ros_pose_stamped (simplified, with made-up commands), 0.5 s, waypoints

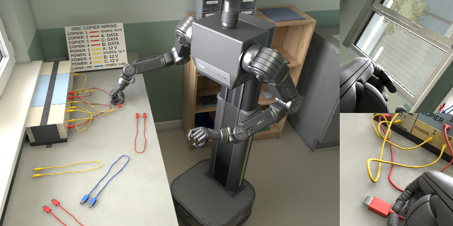R 326 -466 798, 11 33 -94, 95 -32 0, 0, tips 15 30 91, 16 44 92, 6 36 63, -8 34 55, -18 33 50. L 336 105 934, 82 -27 -50, -37 40 -84, 13, tips 14 -22 91, 14 -57 91, 5 -37 62, -9 -34 56, -18 -33 50. Base. Camera 987 719 1783, -52 -59 -62, -76 65 1
right_pose: {position: {x: 0.3264, y: -0.4665, z: 0.7984}, orientation: {x: -0.801, y: -0.573, z: -0.142, w: 0.102}}
right_gripper: {position: 0.0000}
right_thumb: {thumb_x: 0.0147, thumb_y: 0.0296, thumb_z: 0.0909}
right_index: {index_x: 0.0157, index_y: 0.0442, index_z: 0.0922}
right_middle: {middle_x: 0.0056, middle_y: 0.0363, middle_z: 0.0625}
right_ring: {ring_x: -0.0080, ring_y: 0.0341, ring_z: 0.0553}
right_little: {little_x: -0.0178, little_y: 0.0327, little_z: 0.0500}
left_pose: {position: {x: 0.3356, y: 0.1052, z: 0.9337}, orientation: {x: -0.409, y: 0.762, z: -0.364, w: 0.346}}
left_gripper: {position: 0.0126}
left_thumb: {thumb_x: 0.0141, thumb_y: -0.0217, thumb_z: 0.0906}
left_index: {index_x: 0.0142, index_y: -0.0573, index_z: 0.0915}
left_middle: {middle_x: 0.0052, middle_y: -0.0365, middle_z: 0.0622}
left_ring: {ring_x: -0.0086, ring_y: -0.0339, ring_z: 0.0557}
left_little: {little_x: -0.0180, little_y: -0.0329, little_z: 0.0504}
base: {forward: 0.0000, left: 0.0000, turn_left: 0.000}

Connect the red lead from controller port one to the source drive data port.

right_pose: {position: {x: 0.3268, y: -0.4663, z: 0.8103}, orientation: {x: -0.799, y: -0.576, z: -0.141, w: 0.102}}
right_thumb: {thumb_x: 0.0159, thumb_y: 0.0385, thumb_z: 0.0863}
right_index: {index_x: 0.0180, index_y: 0.0351, index_z: 0.0865}
right_middle: {middle_x: 0.0057, middle_y: 0.0364, middle_z: 0.0568}
right_ring: {ring_x: -0.0080, ring_y: 0.0341, ring_z: 0.0519}
right_little: {little_x: -0.0169, little_y: 0.0327, little_z: 0.0466}
left_pose: {position: {x: 0.3356, y: 0.1051, z: 0.9337}, orientation: {x: -0.409, y: 0.762, z: -0.364, w: 0.346}}
left_gripper: {position: 0.0132}
left_thumb: {thumb_x: 0.0141, thumb_y: -0.0209, thumb_z: 0.0903}
left_index: {index_x: 0.0141, index_y: -0.0569, index_z: 0.0915}
left_middle: {middle_x: 0.0051, middle_y: -0.0370, middle_z: 0.0616}
left_ring: {ring_x: -0.0086, ring_y: -0.0340, ring_z: 0.0558}
left_little: {little_x: -0.0178, little_y: -0.0329, little_z: 0.0504}
base: {forward: -0.0001, left: 0.0001, turn_left: 0.001}
